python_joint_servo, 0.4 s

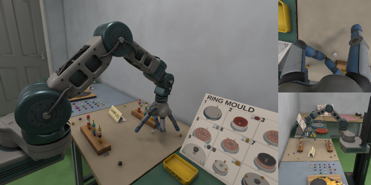R joints 72 -68 40 88 0 52 -62, 557 -192 56, 1 0 -100, 54 84 0, 7, tips 0 -12 128, 107 0 151, 0 14 128, -106 0 152. Torso joints 572. Base. Camera 80 -560 442, 64 71 -31, 76 -65 7
arm.servo_j([1.253, -1.180, 0.690, 1.534, 0.006, 0.908, -1.075])
arm.gripper.move(0.007)
arm.move_thumb(0.000, -0.012, 0.128)
arm.move_index(0.107, 0.000, 0.151)
arm.move_middle(0.000, 0.014, 0.128)
arm.move_ring(-0.106, 0.000, 0.152)
torso.move(0.572)
base.move(0.000, 0.000, 0.000)

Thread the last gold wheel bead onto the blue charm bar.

arm.servo_j([1.302, -1.420, 0.500, 1.753, 0.002, 0.888, -0.831])
arm.gripper.move(0.000)
arm.move_thumb(0.000, -0.010, 0.125)
arm.move_index(0.098, 0.000, 0.155)
arm.move_middle(0.000, 0.009, 0.124)
arm.move_ring(-0.108, 0.000, 0.151)
